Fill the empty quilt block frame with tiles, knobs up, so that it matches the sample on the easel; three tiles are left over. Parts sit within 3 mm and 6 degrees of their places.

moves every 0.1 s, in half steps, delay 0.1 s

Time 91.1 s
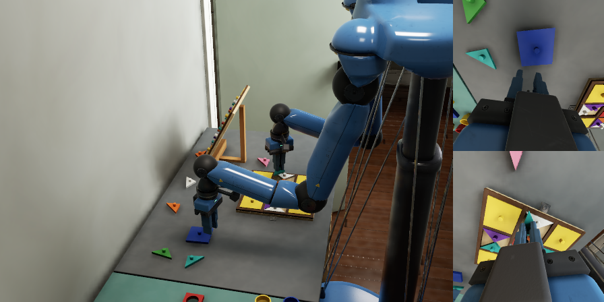C530 R538756666499600503594500534010e616715653 L475756573501600500544499590025e551712556

R496512491497502505500 L445502425
R499512496498502508500 L463508447
R498512499498500508500 L476514467
L488512484
hold
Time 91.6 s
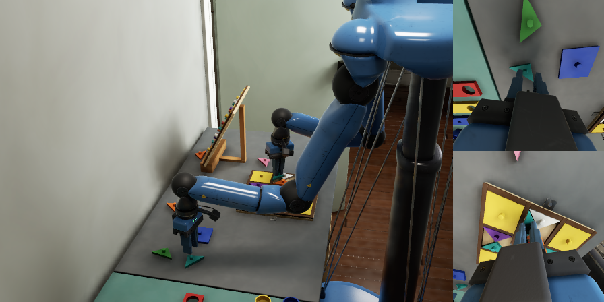C530 R537759664494600501594506533010e619715652 L462758555500600501545499589025e541709551

hold
hold
R500504500 L502510499
R501510498500502500500 L504520499
R501510498 L502524499
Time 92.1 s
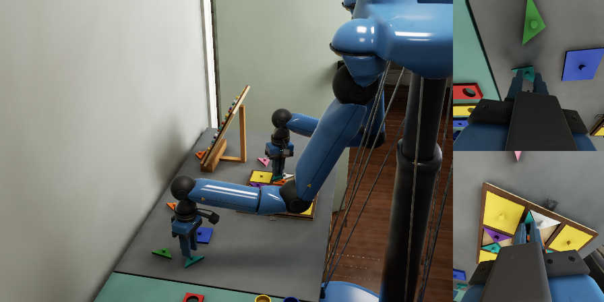C530 R537760664493600501594506533010e619715652 L462760554500600500545500589025e541709551

R502508501 L500522500
R504504499 L500518500
R507500498 L502512501498500499475
R504500499499500496500
R502502501498500493500 L500502500
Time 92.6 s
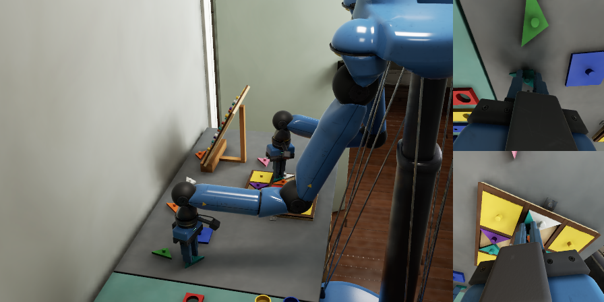C530 R538762663494600501594505532010e620715652 L462765554500600499545500589025e542709551

R500502500498500491500
R498502501498500491500
R496506501
R496510501
hold
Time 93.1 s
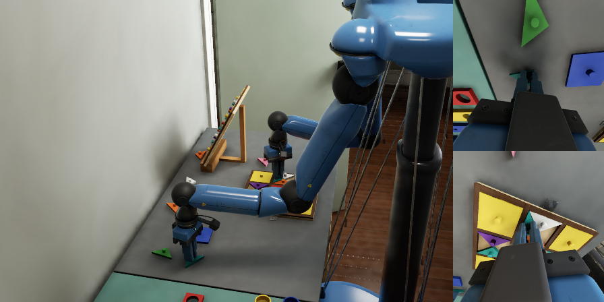C530 R537763663500600499595500532010e616715653 L462765554500600499545501589010e542709551

hold
hold
hold
R500500500500500500514 L500484500
R500500500500500500508 L502470501
R500498500 L509468506
